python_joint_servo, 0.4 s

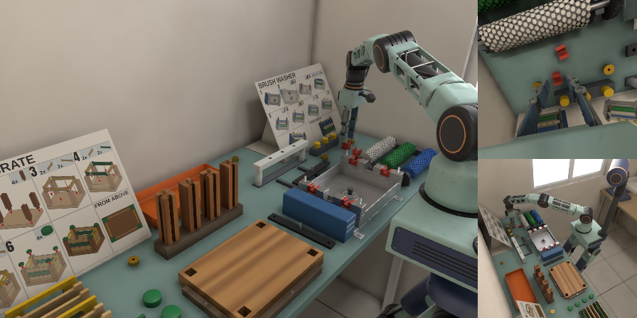R joints 38 72 -17 41 18 68 -50, 526 -476 60, 0 0 -100, 0 100 0, 42. Torso joints 385. Base. Camera -110 820 654, 61 -66 -45, -73 -68 0
arm.servo_j([0.660, 1.262, -0.304, 0.718, 0.307, 1.195, -0.873])
arm.gripper.move(0.042)
torso.move(0.385)
base.move(0.000, 0.000, 0.000)

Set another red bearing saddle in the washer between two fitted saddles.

arm.servo_j([0.663, 1.298, -0.298, 0.714, 0.309, 1.161, -0.866])
